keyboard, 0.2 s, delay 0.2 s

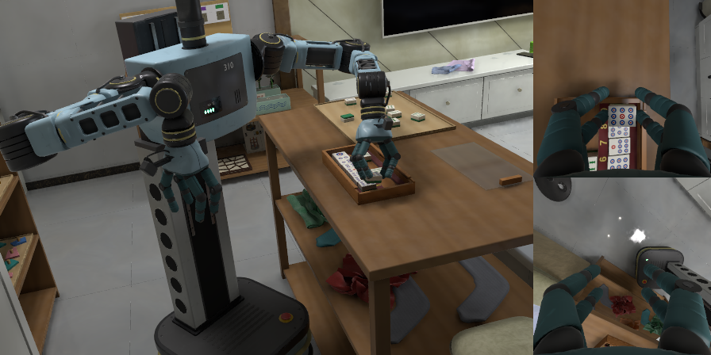R -192 459 891, 1 100 0, -75 0 66, 56, tips 19 -36 131, 19 36 131, -19 36 131, -19 -36 131. L 209 572 1189, -6 89 -45, -96 -17 -22, 33, tips 18 24 131, 19 -25 131, -19 -25 131, -19 26 131. Base. Camera 648, -5 42 91, 99 11 0

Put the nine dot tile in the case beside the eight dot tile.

L> f8 w1 ring 0 -1 0
